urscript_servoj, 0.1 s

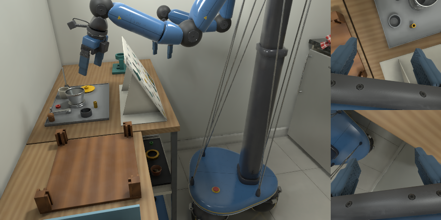R joints -8 -3 110 0 -104 130, 422 -167 982, 6 1 -100, 85 -53 4, 94. L joints 20 27 90 10 -98 152, 622 375 1098, 34 -5 -94, -18 -98 -1, 94. Torso joints 845. Base. Camera 244 1248 1420, 10 -87 -49, -99 -11 -2
servoj([-0.1369, -0.0534, 1.9284, 0.0050, -1.8128, 2.2657]) # right
rq_move(0) # right
servoj([0.3515, 0.4642, 1.5622, 0.1686, -1.7175, 2.6560]) # left
rq_move(0) # left
set_torso([0.845])
set_base([0.000, 0.000, 0.0000])

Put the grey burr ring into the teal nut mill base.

servoj([0.2804, 0.4995, 1.4942, 0.2012, -1.6320, 2.6664]) # left
